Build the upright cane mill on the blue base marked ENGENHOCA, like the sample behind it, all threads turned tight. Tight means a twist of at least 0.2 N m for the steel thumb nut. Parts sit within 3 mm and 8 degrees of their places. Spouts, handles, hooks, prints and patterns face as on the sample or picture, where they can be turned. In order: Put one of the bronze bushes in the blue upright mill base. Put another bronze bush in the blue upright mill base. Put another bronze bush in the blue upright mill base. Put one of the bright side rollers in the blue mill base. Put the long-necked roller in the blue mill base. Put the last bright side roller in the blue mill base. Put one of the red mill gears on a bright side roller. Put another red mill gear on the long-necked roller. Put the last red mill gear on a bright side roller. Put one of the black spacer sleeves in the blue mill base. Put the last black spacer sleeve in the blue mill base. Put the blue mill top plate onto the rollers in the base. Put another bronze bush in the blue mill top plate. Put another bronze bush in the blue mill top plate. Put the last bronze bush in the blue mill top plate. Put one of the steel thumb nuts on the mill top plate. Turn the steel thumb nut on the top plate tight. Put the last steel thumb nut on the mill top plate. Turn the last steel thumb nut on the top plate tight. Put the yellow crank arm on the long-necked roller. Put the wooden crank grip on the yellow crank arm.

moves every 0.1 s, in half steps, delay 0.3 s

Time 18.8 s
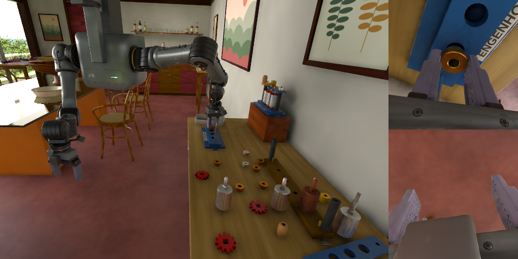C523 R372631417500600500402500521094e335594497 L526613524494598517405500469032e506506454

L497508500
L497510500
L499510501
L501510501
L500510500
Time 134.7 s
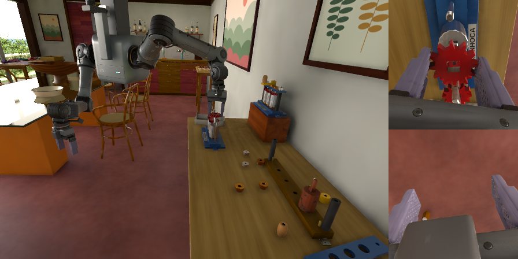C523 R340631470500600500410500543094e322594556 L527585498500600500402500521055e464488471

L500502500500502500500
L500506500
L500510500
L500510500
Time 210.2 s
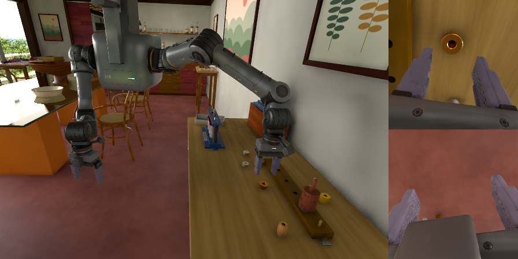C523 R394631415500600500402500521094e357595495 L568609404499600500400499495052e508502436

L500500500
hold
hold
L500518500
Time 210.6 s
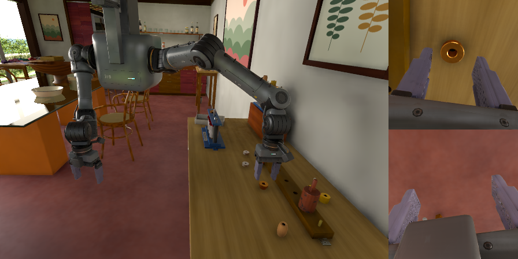C523 R394631415500600500402500521094e357595495 L568612404500600500400500495052e509505436

L500538500
L501540501
L501532501
L500518500
hold
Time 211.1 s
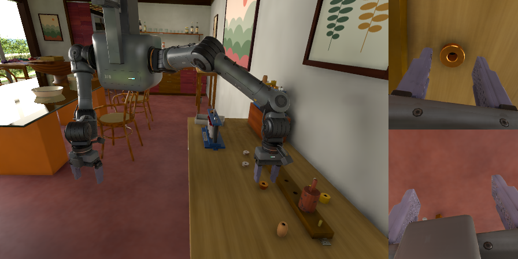C523 R394631415500600500402500521094e357595495 L568616404500600500400500495052e510508435

hold
hold
L500500500500500500469
hold
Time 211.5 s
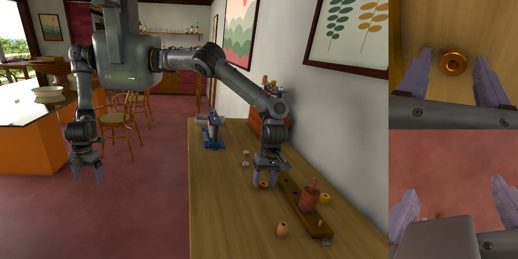C523 R394631415500600500402500521094e357595495 L568621404500600500400500495052e511511436

hold
hold
hold
hold
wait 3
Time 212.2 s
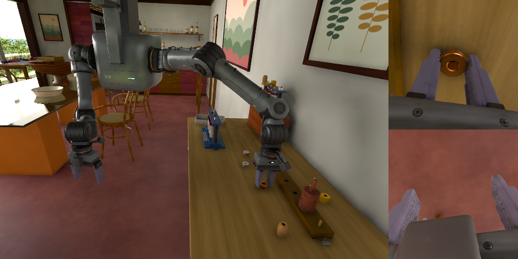C523 R394631415500600500402500521094e357595495 L568621404500600499400500495032e510511436

hold
L500478503
L497454509
L495434523500502500500e482442499
L494424538503504500500e470432500
L490422548503506500500e466432501
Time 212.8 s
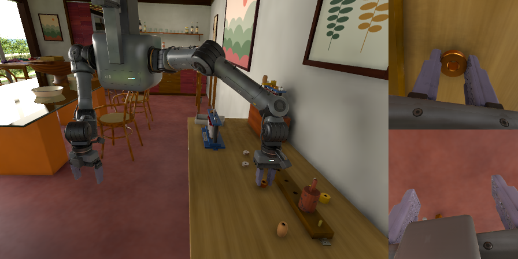C523 R394631415500600500402500521094e357595495 L568617404500600499400500495032e510510435

L488422554501506501500e465438503
L488422557500506500500e466444504
L489424558500506500500e468446508
L489424558501506501500
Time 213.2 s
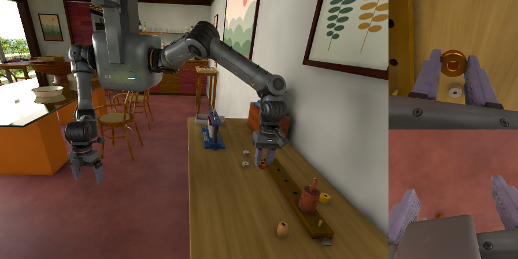C523 R394631415500600500402500521094e357595495 L566601413500600500400500499032e504496435

L488424557501508501500
L488426557501508501500
L488432554501506501500
L490448546
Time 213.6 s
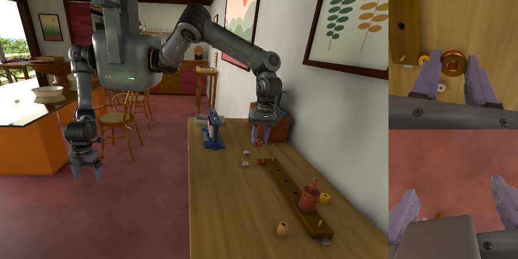C523 R394631415500600500402500521094e357595495 L564584426500600499400500503032e496483437

L493466534500504500500
L496484519
hold
hold
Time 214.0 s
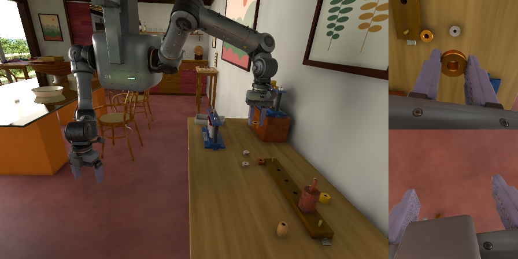C523 R394631415500600500402500521094e357595495 L561570437500600499400500507032e491475439

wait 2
B500499501
B501491508
B503477522
B506463536
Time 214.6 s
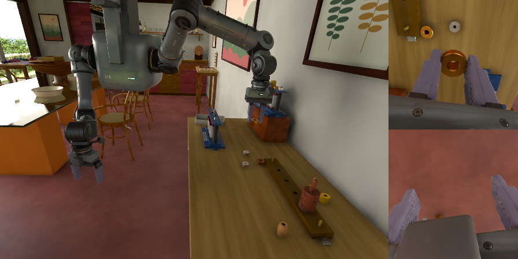C523 R394631415500600500402500521094e357595495 L561569438500600499400500508032e490474440

B508453546
B509447552
B509447552
B508453546
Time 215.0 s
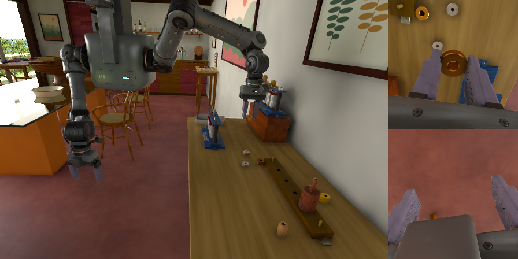C523 R392631415500600500401500513094e350595492 L556569452500600499400500500032e486474446

B506464535
B504478522
L507496498503500500500
hold
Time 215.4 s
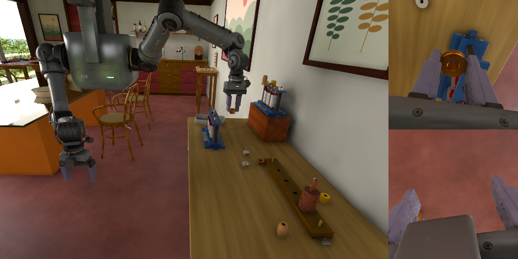C523 R385631414500600500400500498094e333595484 L543570475500600499401500485032e475474459

hold
hold
hold
hold
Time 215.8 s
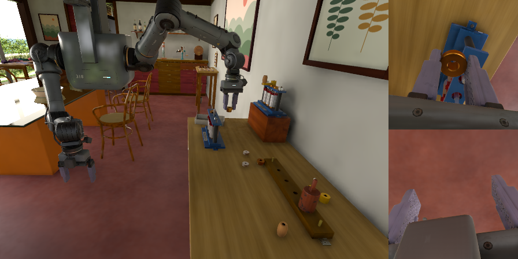C523 R386631414500600500400500495094e330595481 L542569478500600500402500483032e472474462

hold
hold
hold
L489496523500502500500
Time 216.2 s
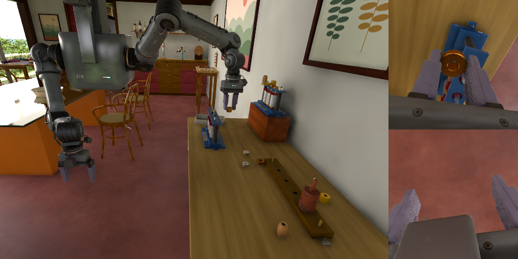C523 R386631414500600500400500496094e330595481 L541569478500600500402500483032e472474462

L479492546500506500500
L470488568500508500500
L462486585500508500500
L458486592500510500500
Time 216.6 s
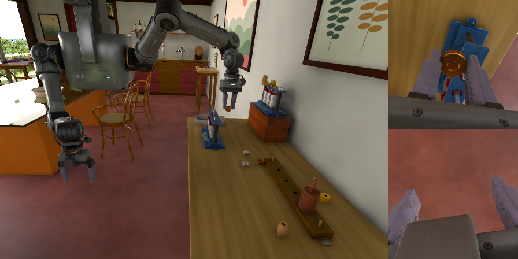C523 R386631413500600500400500495094e330595481 L540569482500600500401500484032e472474461

L460490589500510500500
L466514575501508501500
L475538556501506501500e527516506
L487546532
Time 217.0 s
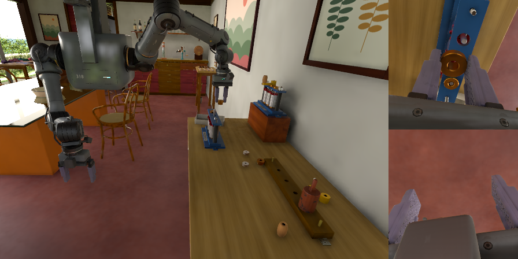C523 R386631414500600500400500495094e330595481 L531566500501600500400501491032e471473462

L496540510
L499522501
L500506500
hold
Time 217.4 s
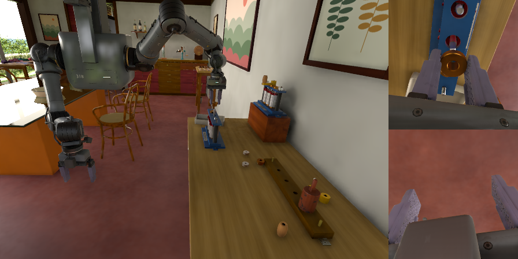C523 R386631414500600500400500495094e330595481 L527574511500600500400500495032e476476463

hold
hold
hold
L501500499
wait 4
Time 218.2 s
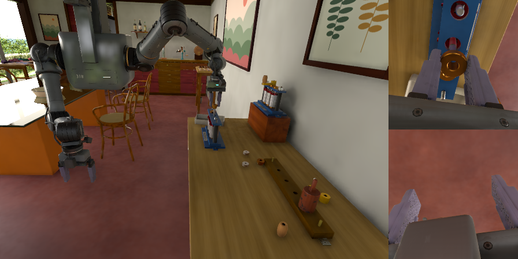C523 R386631414500600500400500495094e330595481 L527575510500600500400500495032e477478462

L503504500499500501500
L503508500
L500510500
L500510500
L500508500
L500508500
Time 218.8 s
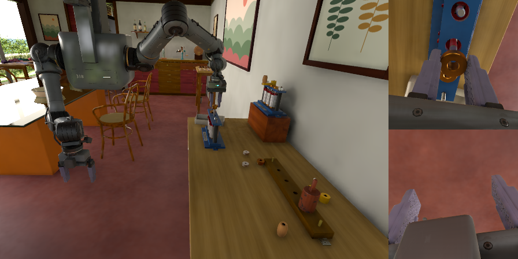C523 R386631414500600500400500495094e330595481 L527576510499600500400499495032e478478463

L500508500
L500510500
L500510500
L500508500
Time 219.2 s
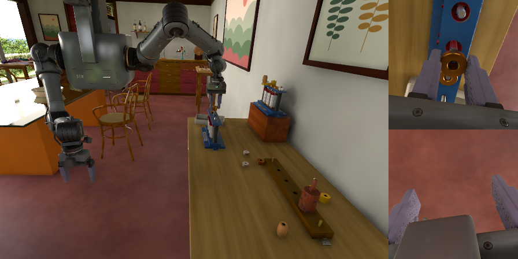C523 R386631414500600500400500495094e330595481 L527579510500600500400500495032e479479463

L500508500
L500508500
L500508500
L500506500
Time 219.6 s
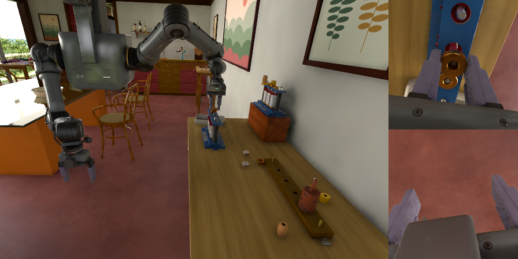C523 R386631414500600500400500495094e330595481 L527581510500600500400500495032e479480463

hold
hold
L500500500
hold
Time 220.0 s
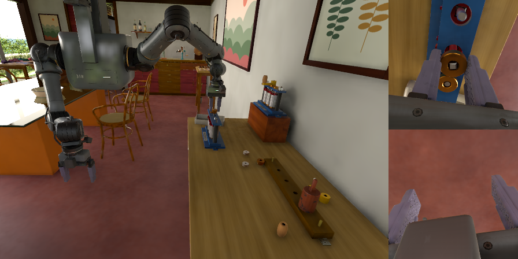C523 R386631414500600500400500495094e330595481 L527583510499600500400499495032e480481463

L500502500
L500506500499500499500
L500508500
L500510500
L500510500
L501508499
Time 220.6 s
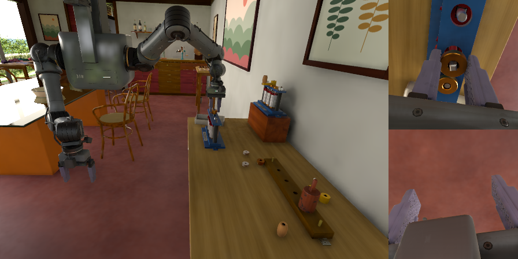C523 R386631414500600500400500495094e330595481 L527584510500600499400500495032e480482463

L501508499
L500510500
L500510500
L500510500
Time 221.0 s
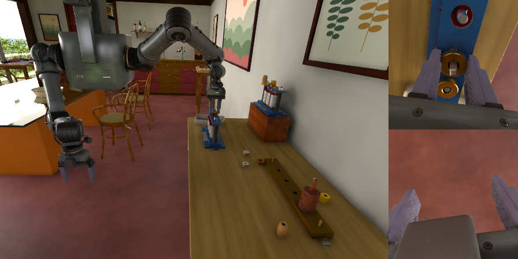C523 R386631414500600500400500495094e330595481 L527586510500600499400500495032e481483463

L500512500
L500514500
L500514500
L500514500
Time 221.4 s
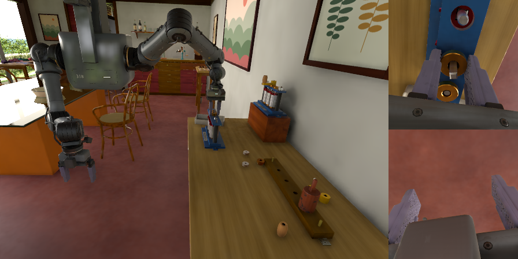C523 R386631414500600500400500495094e330595481 L527587510500600499400500495032e482483463

L500512500
hold
hold
L500506500
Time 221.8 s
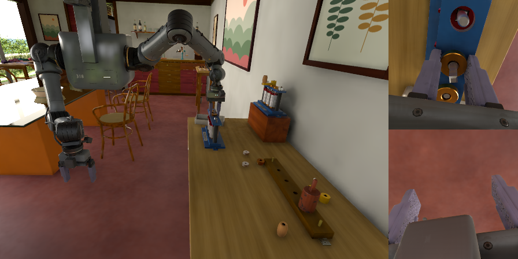C523 R386631414500600500400500495094e330595481 L527589510500600499400500495032e483484463

L500502500500500500510
hold
hold
hold
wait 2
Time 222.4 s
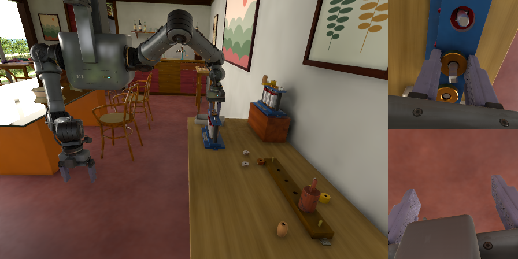C523 R386631414500600500400500495094e330595481 L527589510500600499400500495034e482484463

L503478497
L508454491500494500500
L523446470497480500500
L538452448496466499510
L550480435496454499500e492472514
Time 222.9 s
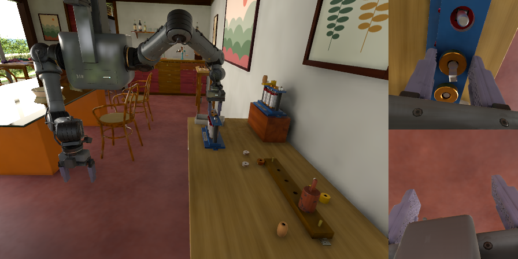C523 R386631414500600500400500495094e330595481 L527587510500600499400500495042e482484462

L556514426496450499500
L558532423494448497500
L558538426494448497500
L558538426496448496500
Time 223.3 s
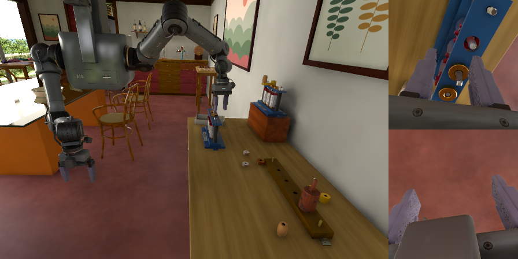C523 R386631414500600500400500495094e330595481 L535578500501600497404500471042e478477464

L558538426496448496500
L557538425494448495500
L558538426496448493500
L560538427497448494500
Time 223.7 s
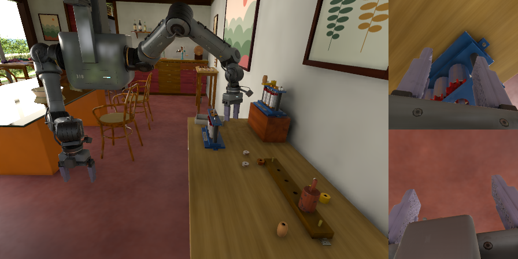C523 R386631414500600500400500495094e330595481 L548586483504600495423500436052e483479466

L557538427497448494500
L558538429498448493500
L558540429498450493500
L554546433500452494500
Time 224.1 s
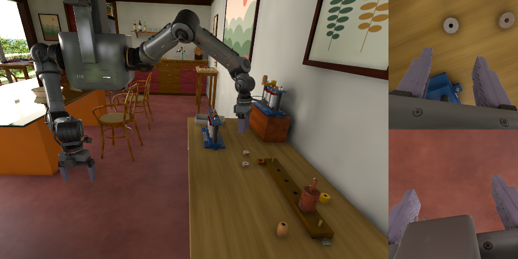C523 R386631414500600500400500495094e330595481 L561594466510599495454500411052e489485469

L548552443500458494500
L530550465500472494500
L512544487500488497500
L503528497500496500500
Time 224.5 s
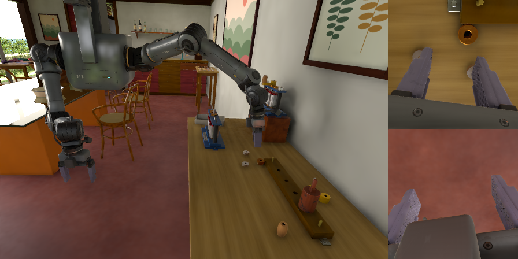C523 R386631414500600500400500495094e330595481 L574603450515599499491500400052e496497470

L501512501
hold
hold
L500500500
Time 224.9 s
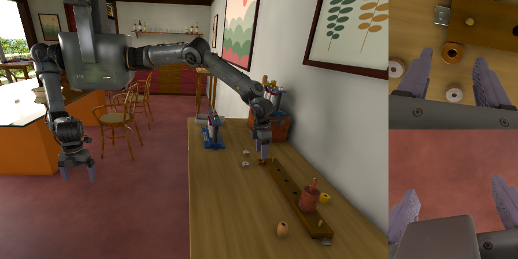C523 R385631414500600500400500495094e330595481 L578611446517599501505500400052e499507471

hold
L500510500
L500528500e501528496
L501540501e503540494
L500538500e503540497
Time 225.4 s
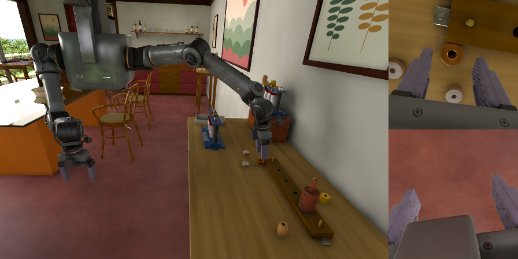C523 R386631414500600500400500495094e330595481 L578612446517599501505500400052e499508471

L500526500e503528497
hold
hold
hold
